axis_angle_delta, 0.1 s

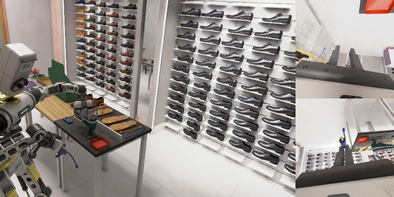R 396 -206 291, 31 54 -78, -87 50 0, 5. L 397 205 265, 31 -53 -79, 87 50 0, 29. Base. Camera 737 -1098 944, 4 93 -36, 100 -1 10

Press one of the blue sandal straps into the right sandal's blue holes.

right position: 0.0 0.0 0.0; gripper: 0.0
left position: 0.0 0.0 0.0
base: 0.0 0.0 -0.6
